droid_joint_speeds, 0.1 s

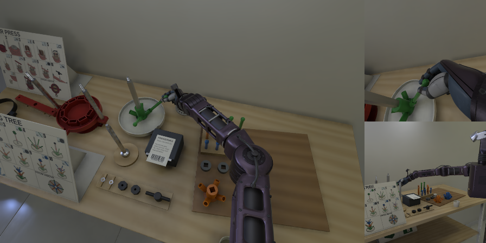R joints 73 47 -79 55 80 -26 89, 720 -316 135, 57 67 -48, 61 -73 -30, 4, tips 12 28 104, 19 43 104, 5 47 105, -8 36 48, -18 35 43. Torso joints 639. Base. Camera 198 -163 747, 52 -22 -83, -46 -89 -5

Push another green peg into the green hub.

[0.00, 0.01, 0.00, 0.01, 0.00, -0.01, 0.00, 1.00, 0.000, 0.000, 0.000, 0.000, 0.000, 0.000, 0.000, 0.000, 0.000, 0.000, 0.000, 0.000, 0.000, 0.000, 0.000, 0.000, 0.000, 0.000, 0.00]
